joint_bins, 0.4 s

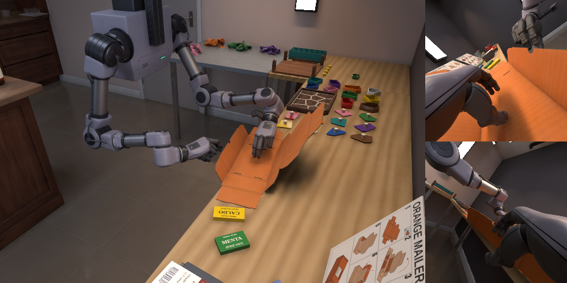R joints -16 9 121 78 -56 -62, 406 -90 858, 37 61 -70, 44 55 71, 47, tips 15 15 125, 23 78 126, 5 77 126, -11 40 66, -27 37 60. L joints 31 -11 75 46 -92 -72, 564 10 848, 4 -33 -94, -9 94 -34, 47, tips 16 -15 124, 23 -78 125, 5 -78 125, -11 -40 66, -27 -38 59. Torso joints 439. Base. Camera 900 -1032 1551, -40 76 -51, 89 46 0

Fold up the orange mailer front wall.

116 168 141 136 156 240 126 128 128 128 128 128 128 128 128 128 128 128 128 128 128 128 128 128 128 128 128 128 155 127 127 129 128 128 128 128 128 128 128 128 128 128 128 128 128 128 128 128
